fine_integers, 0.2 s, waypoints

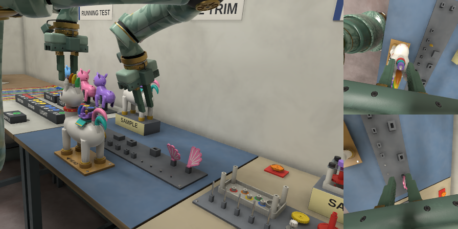R 487 -142 182, 35 -2 -94, 94 -6 35, 22. L 375 77 240, 0 0 -100, 100 -5 0, 26. Base. Camera -50 -652 355, 77 59 -25, 62 -78 8
48732,-14188,18172,20867,19566,3520,2200,37468,7675,23993,22701,21647,-25,2584,0,0,0

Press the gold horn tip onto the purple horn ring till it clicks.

48728,-14183,18190,20866,19564,3522,2200,37478,7761,24647,22699,21640,-39,2584,-10,-4,2
